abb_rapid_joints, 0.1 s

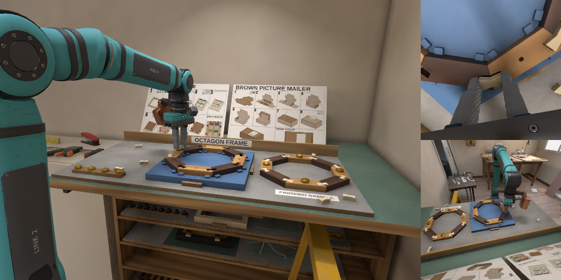R joints -4 -2 103 0 79 -75, 634 38 72, 0 0 -100, -98 19 0, 27. Base. Camera -138 -461 338, 87 42 -26, 44 -90 1
MoveAbsJ [-3.7,-1.9,102.7,0.2,79.2,-75.4], vmax, fine, tool0;
g_MoveTo 26.9;
Set_base [0.0,0.0,0.0];

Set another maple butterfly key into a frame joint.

MoveAbsJ [-3.8,-1.9,103.2,0.2,78.7,-75.4], vmax, fine, tool0;
g_MoveTo 0.0;
Set_base [-0.1,0.2,0.0];
